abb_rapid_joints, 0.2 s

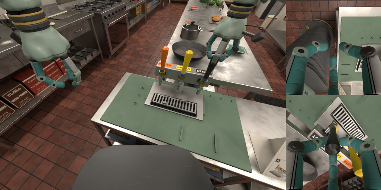R joints 116 42 -98 81 -119 129 86, 533 -297 1128, -1 -1 -100, 6 100 -1, 30, tips 0 -24 145, 19 11 145, -20 11 145. L joints 120 49 -87 118 -107 130 35, 375 229 1146, 0 0 -100, 98 17 0, 28, tips 0 22 147, 19 -11 146, -19 -11 146. Torso joints 349. Base. Head 0 48. Camera 105 0 1382, 67 0 -75, 0 -100 0
T_ROB_R: MoveAbsJ [116.2,42.5,-98.1,80.8,-119.4,129.5,85.8], vmax, fine, tool0;
T_ROB_R: g_MoveTo 30.1;
T_ROB_R: Set_thumb [0.0,-24.0,145.1];
T_ROB_R: Set_index [19.3,10.9,144.9];
T_ROB_R: Set_middle [-20.3,10.9,145.0];
T_ROB_L: MoveAbsJ [120.1,49.5,-86.5,117.5,-107.2,130.4,35.0], vmax, fine, tool0;
T_ROB_L: g_MoveTo 27.6;
T_ROB_L: Set_thumb [0.0,22.0,146.7];
T_ROB_L: Set_index [18.9,-10.8,146.3];
T_ROB_L: Set_middle [-18.8,-10.8,146.5];
Set_torso [349.2];
Set_base [0.0,0.0,0.0];
Set_head [0.1,47.9];

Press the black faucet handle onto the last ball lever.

T_ROB_R: MoveAbsJ [116.4,42.4,-98.2,80.3,-119.1,129.5,84.4], vmax, fine, tool0;
T_ROB_R: g_MoveTo 34.5;
T_ROB_R: Set_thumb [0.0,-26.3,145.1];
T_ROB_R: Set_index [21.7,12.4,145.0];
T_ROB_R: Set_middle [-21.4,12.3,145.0];
T_ROB_L: g_MoveTo 27.3;
T_ROB_L: Set_thumb [0.0,22.0,146.6];
T_ROB_L: Set_index [18.2,-10.4,146.3];
T_ROB_L: Set_middle [-18.8,-10.9,146.4];
